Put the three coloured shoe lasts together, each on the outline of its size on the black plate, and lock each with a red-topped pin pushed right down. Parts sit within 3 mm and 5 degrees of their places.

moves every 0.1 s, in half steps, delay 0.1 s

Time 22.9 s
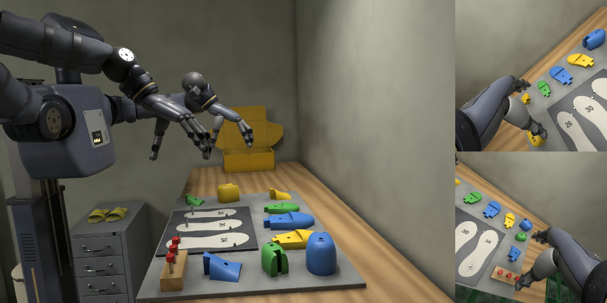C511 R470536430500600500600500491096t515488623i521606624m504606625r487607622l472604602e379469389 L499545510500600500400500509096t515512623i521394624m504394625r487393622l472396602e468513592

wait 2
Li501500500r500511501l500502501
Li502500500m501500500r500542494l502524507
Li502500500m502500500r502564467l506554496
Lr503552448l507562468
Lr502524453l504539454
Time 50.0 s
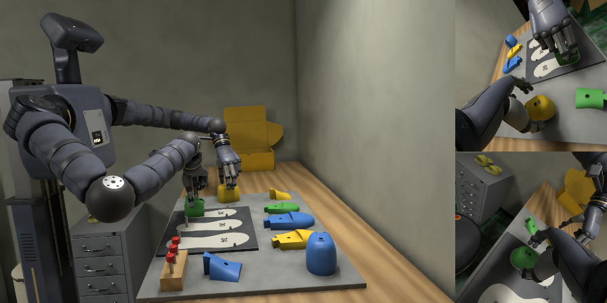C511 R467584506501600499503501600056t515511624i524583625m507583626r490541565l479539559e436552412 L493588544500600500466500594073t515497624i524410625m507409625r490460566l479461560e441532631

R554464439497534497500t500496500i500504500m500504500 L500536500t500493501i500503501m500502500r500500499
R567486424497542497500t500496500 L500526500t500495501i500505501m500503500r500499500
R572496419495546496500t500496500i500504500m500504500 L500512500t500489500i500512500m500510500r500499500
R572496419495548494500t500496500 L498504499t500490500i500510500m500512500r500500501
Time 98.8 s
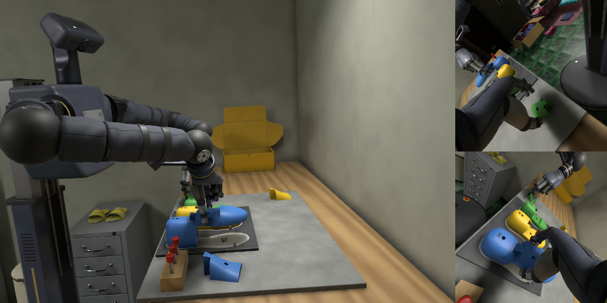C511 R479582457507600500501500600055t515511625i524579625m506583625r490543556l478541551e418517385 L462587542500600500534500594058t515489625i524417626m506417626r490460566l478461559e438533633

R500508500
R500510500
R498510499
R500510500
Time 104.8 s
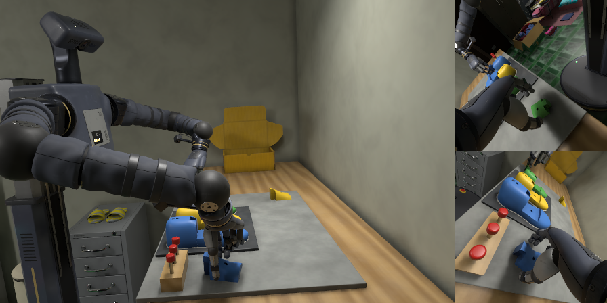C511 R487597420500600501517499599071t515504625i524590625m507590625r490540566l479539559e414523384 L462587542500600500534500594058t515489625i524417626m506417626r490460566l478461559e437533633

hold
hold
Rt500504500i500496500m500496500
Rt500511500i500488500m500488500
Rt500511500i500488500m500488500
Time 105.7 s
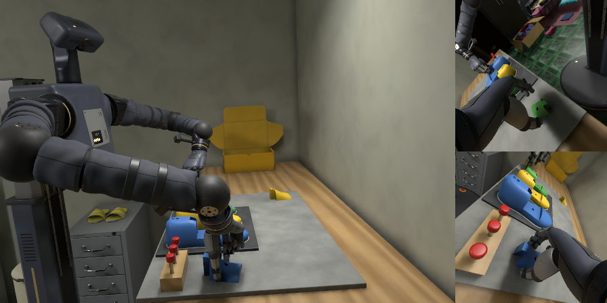C511 R487597420500600500517499599051t515512625i524579626m507577626r490540566l479539559e414523384 L462587542500600500534500594058t515489625i524417626m506417626r490460566l478461559e437533633

Rt503537490i498483496m499486494l501500497
Rt502535491m499485495r500500497
Rt502536490i498479496m499481495r500500497l501501497
Ri499479496r500500497
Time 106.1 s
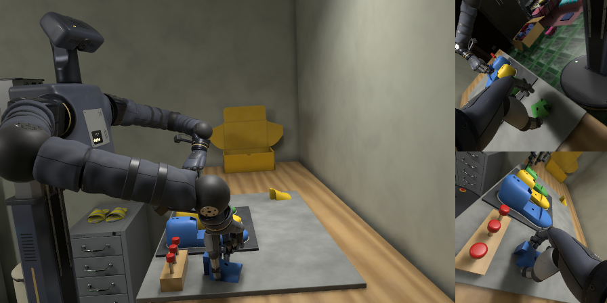C511 R487597420500600500517500599048t516515624i523579625m506578625r490540563l479539556e414523384 L462587542500600500534500594058t515489625i524417626m506417626r490460566l478461559e437533633

Rr500500497l500500498
Rr500500497l500500498
R498496499499502502500 L500498500
R498476499 L500482500
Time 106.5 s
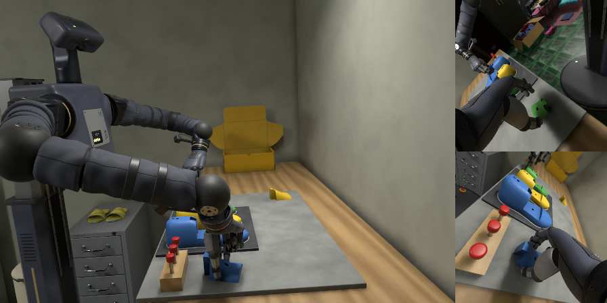C511 R487597420500600500517500599047t515515625i524578625m506577625r491540559l479540553e414523384 L462587542500600500534500594058t515489625i524417626m506417626r490460566l478461559e437533633

R499452502500500500500r499501498l500501498 L500472500
R498428514501498498500e488470492 L498494499
R491416531500496500500e488466492 L498522499
R483430557500492500500t503537489r500501499l500501499e495470494 L499522502
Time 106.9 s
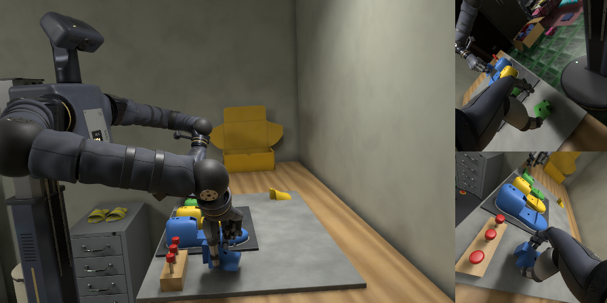C511 R487586422501600500517500599047t515515625i524578625m506577625r490541557l479541551e411517382 L462585542500600500534500594058t515489625i524417626m506417626r490460566l478461559e438533633

R477454583501488498500 Le500504500
R473466596501486498500
R471470598500486500500r500502499 L500500500
R471474596500486500500
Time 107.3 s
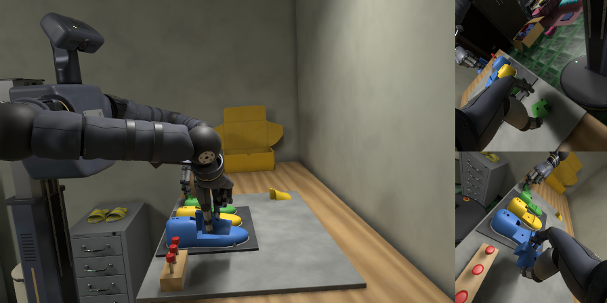C511 R482576440501600500508500600047t515515625i524578625m506577625r490542556l478541551e413513383 L462587542500600500534500594058t515489625i524417626m506417626r490460566l478461559e437533633

R474478588501488498500
R482502561502492499500
R491522531502496501500
R497522511500498500500
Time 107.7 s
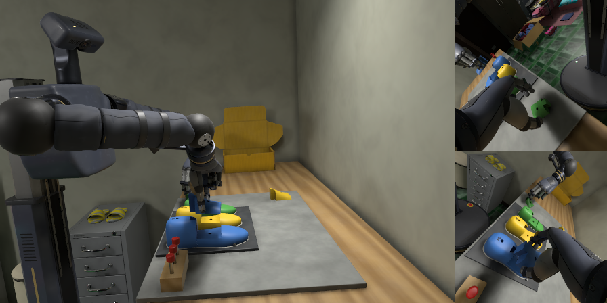C511 R477574456502600500500500600047t515515625i524578625m506577625r490543556l478541551e418514385 L462588542500600500534500594058t515489625i524417626m506417626r490460566l478461559e437533633

R499508502
hold
hold
hold
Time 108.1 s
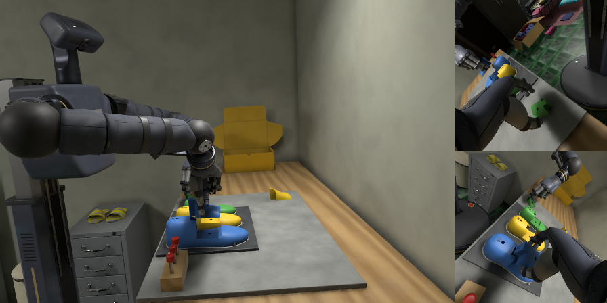C511 R477576457502600500500500600047t515515625i524578625m506577625r490543556l478541551e418514385 L462587542500600500534500594058t515489625i524417626m506417626r490460566l478461559e437533633

R500504500502500501500
R498508501
R498510501
R500510500
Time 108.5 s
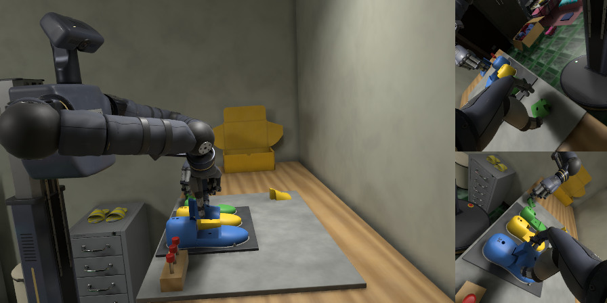C511 R477577457502600501500499600047t515515625i524578625m506577625r490543556l478541551e418515385 L462587542500600500534500594058t515489625i524417626m506417626r490460566l478461559e437533633

R500510500
R500510500
R500510500
R500510500
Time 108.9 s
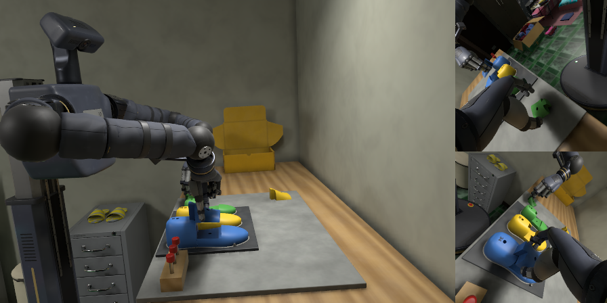C511 R477579457502600501500499600047t515515625i524578625m506577625r490543556l478541551e418516385 L462587542500600500534500594058t515489625i524417626m506417626r490460566l478461559e437533633

R500510500
R500510500
R498510499
R498510499
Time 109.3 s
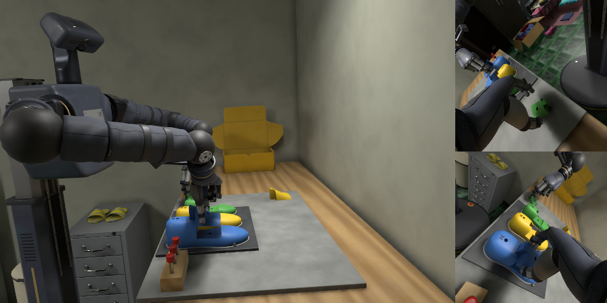C511 R477582457502600501500499600047t515515625i524578625m506577625r490543556l478541551e418517386 L462587542500600500534500594058t515489625i524417626m506417626r490460566l478461559e437533633

R500508500
R500510500
R499510502
R498510501
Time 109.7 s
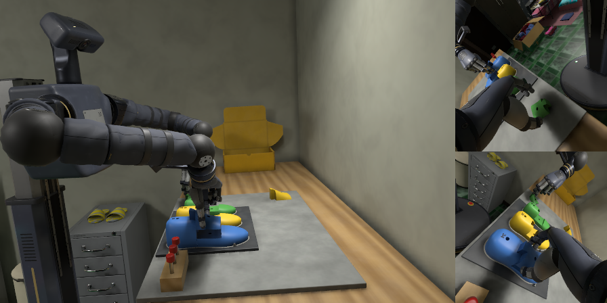C511 R477584457502600501500499600047t515515625i524578625m506577625r490543556l478541551e419518386 L462587542500600500534500594058t515489625i524417626m506417626r490460566l478461559e437533633

R498510499
R501510498
R500510500
R500510500t502536489m500482494
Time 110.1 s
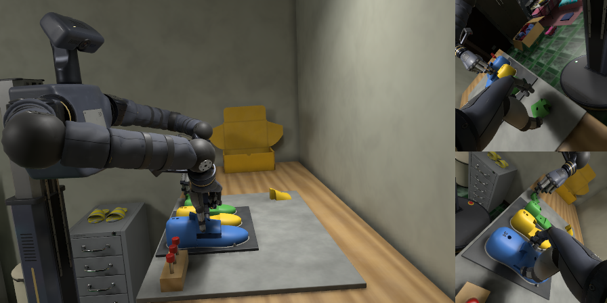C511 R477586457502600501500499600047t515515625i524578625m506577625r490543556l478541551e419519386 L462587542500600500534500594058t515489625i524417626m506417626r490460566l478461559e437533633

R498510499
R500510500
R500510500
R500508500
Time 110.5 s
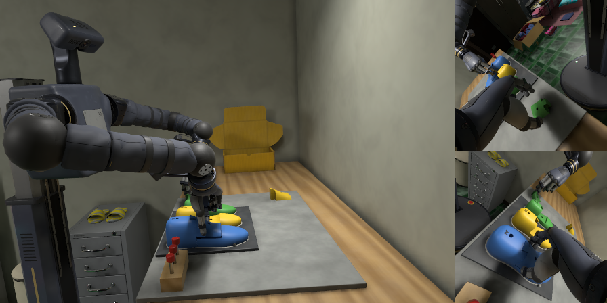C511 R477589457502600501500499600047t514515624i524578625m507577625r490543556l478541551e419520386 L462587542500600500534500594058t515489625i524417626m506417626r490460566l478461559e437533633

R500504500
hold
hold
R498502499t502519497i499490499m499491498
Rt501500500i500499500m500499500
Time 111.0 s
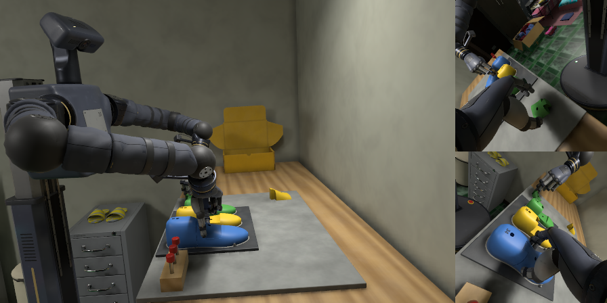C511 R477590457502600501500499600048t514514624i524578625m507577625r490543556l478541551e419520386 L462587542500600500534500594058t515489625i524417626m506417626r490460566l478461559e437533633

Rt500499500i500502500m500501500
Rt500498500i500503500m500503500
Rt500498500i500504500m500504500
Rt500493500i500507500m500508500r500499502l500499501
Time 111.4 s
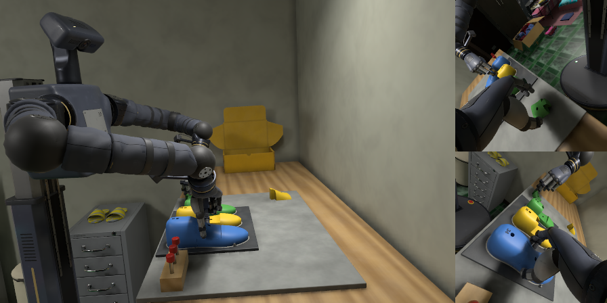C511 R477590457502600501500499600054t514511624i524581625m507580625r490543556l478541551e419520386 L462587542500600500534500594058t515489625i524417626m506417626r490460566l478461559e437533633

Rt500495500m500506500r500496503l500498505
Rt501498500i500502500m500503500r500499505l500499504
Rt501501500r500499503l500499503
Rt501502500r500501505l501499504
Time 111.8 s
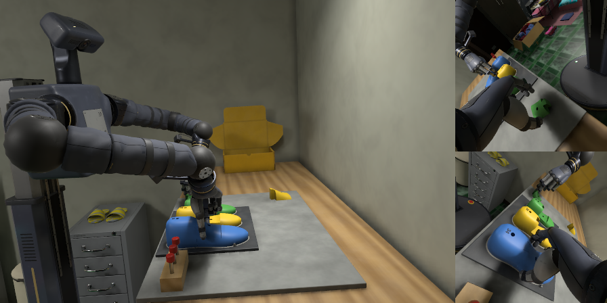C511 R477590457502600501500499600063t515507624i524585625m507586625r490541560l478540555e419520386 L462587542500600500534500594058t515489625i524417626m506417626r490460566l478461559e437533633

Rm499499500r500499505l501499504
Rl501500504
Rr500500502
R500488500r500500501e502490501 L500508500
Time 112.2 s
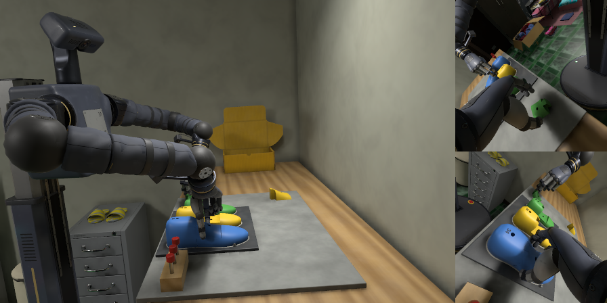C511 R477590457502600501500499600061t515508624i524585625m506585626r490540565l479539559e419520386 L462587542500600500534500594058t515489625i524417626m506417626r490460566l478461559e437533633

R500468500r500500501e499478498 L500520500
R498448493500502500500t500504500i500498500m500498500e490476493 L500532500
R495434482500506500500t501513499i499494500m500494499r500500499l500500499 L500538500
R489440461500518500500t500505500i500495500m500495500r499500500l500499500 L498534499
